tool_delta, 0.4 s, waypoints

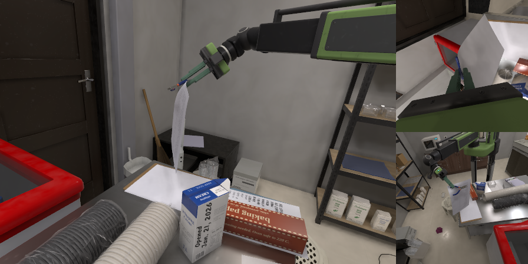R -32 98 750, -76 60 -24, 64 74 -19, 11. Camera 1263, 3 35 94, 100 -8 0

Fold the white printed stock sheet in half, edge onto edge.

R502508504495500503489
